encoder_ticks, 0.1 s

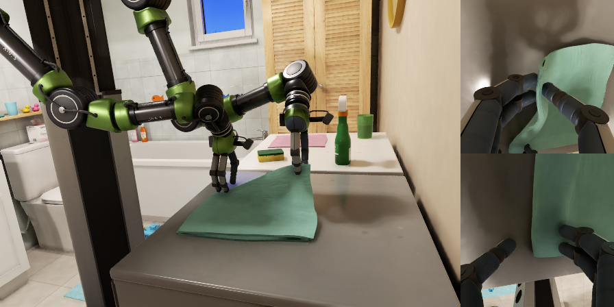R joints -61 31 62 35 -80 109, 320 324 888, 3 -4 -100, 64 -77 5, 50, tips 0 -34 145, 12 33 147, -12 33 147. L joints 44 10 100 52 -100 105, 483 448 947, 16 -12 -98, 69 -69 20, 3, tips 0 13 147, 12 -6 147, -12 -7 147. Torso joints 695. Camera 1120 -10 1191, -89 39 -25, 42 90 -9
1357,2400,2755,2449,1137,3285,50,0,-34,145,12,33,147,-12,33,147,2543,2160,3184,2644,913,3245,3,0,13,147,12,-6,147,-12,-7,147,695

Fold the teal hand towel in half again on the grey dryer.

1335,2419,2705,2389,1177,3319,50,0,-34,146,12,33,146,-12,33,147,2545,2160,3183,2649,913,3243,0,0,2,142,12,0,145,-12,0,144,695
